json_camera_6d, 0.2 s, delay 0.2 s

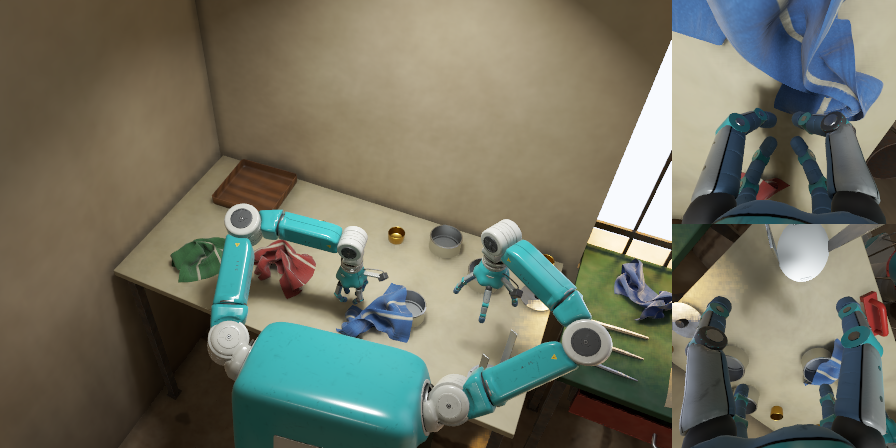R 377 182 1583, 0 71 71, -96 -20 20, 126, tips 0 -73 123, 72 0 123, 0 72 123, -72 0 123. L 43 202 1772, 0 71 70, 51 61 -61, 27, tips 0 20 123, 19 0 123, 0 -20 123, -19 0 123. Base. Camera 1460, 0 -71 -71
{"right": {"position": [0.377, 0.182, 1.583], "rotation": [-0.278, 0.679, -0.679, -0.961, -0.197, 0.196], "gripper": 0.126, "thumb": [0.000, -0.073, 0.123], "index": [0.072, 0.000, 0.123], "middle": [0.000, 0.072, 0.123], "ring": [-0.072, 0.000, 0.123]}, "left": {"position": [0.043, 0.202, 1.772], "rotation": [0.862, -0.357, 0.359, 0.506, 0.607, -0.612], "gripper": 0.027, "thumb": [0.000, 0.020, 0.123], "index": [0.019, 0.000, 0.123], "middle": [0.000, -0.020, 0.123], "ring": [-0.019, 0.000, 0.123]}, "base": [0.000, 0.000, 0.000]}

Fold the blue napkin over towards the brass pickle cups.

{"right": {"position": [0.377, 0.182, 1.583], "rotation": [-0.278, 0.680, -0.679, -0.961, -0.197, 0.196], "gripper": 0.126, "thumb": [0.000, -0.073, 0.123], "index": [0.072, 0.000, 0.123], "middle": [0.000, 0.072, 0.123], "ring": [-0.072, 0.000, 0.123]}, "left": {"position": [0.043, 0.202, 1.772], "rotation": [0.875, -0.341, 0.345, 0.485, 0.615, -0.622], "gripper": 0.028, "thumb": [0.000, 0.021, 0.123], "index": [0.020, 0.000, 0.123], "middle": [0.000, -0.021, 0.123], "ring": [-0.020, 0.000, 0.123]}, "base": [0.000, 0.000, 0.000]}
